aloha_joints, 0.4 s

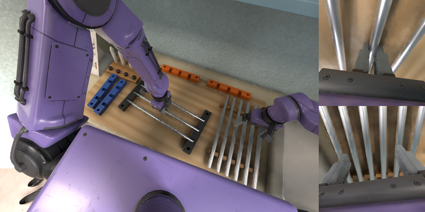R joints 136 68 28 126 70 79 -154, 400 -300 84, 0 0 -100, 0 100 0, 94. L joints 138 -5 19 124 15 -17 -92, 370 89 36, -5 -20 -98, 97 -24 0, 16. Torso joints 740. Base. Head 20 64. Camera 110 21 634, 41 15 -90, 34 -94 0
[2.416, -0.083, 0.332, 2.160, 0.260, -0.294, -1.614, 0.17, 2.380, 1.190, 0.486, 2.196, 1.230, 1.372, -2.687, 1.00, 0.740, 0.000, 0.000, 0.000, 0.349, 1.115]

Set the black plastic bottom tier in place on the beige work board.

[2.410, -0.083, 0.330, 2.153, 0.258, -0.297, -1.613, 0.33, 2.377, 1.188, 0.487, 2.194, 1.232, 1.370, -2.686, 1.00, 0.740, 0.000, 0.000, 0.000, 0.349, 1.115]
